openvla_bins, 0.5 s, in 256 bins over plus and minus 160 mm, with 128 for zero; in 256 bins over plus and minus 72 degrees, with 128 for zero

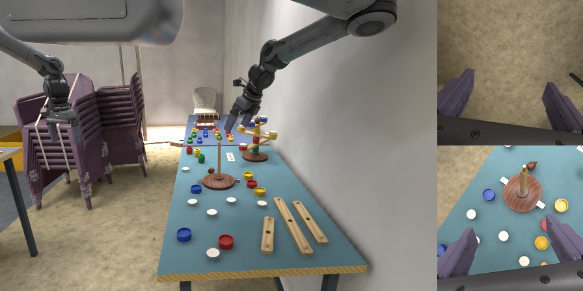R 68 -75 948, -35 74 57, 66 -24 71, 94. L -626 -24 1028, -2 95 32, -98 -8 18, 94. Base. Camera 1336, 1 -95 -33

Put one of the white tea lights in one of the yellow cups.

128 128 128 128 127 128 255 128 128 128 128 128 128 255 143 121 97
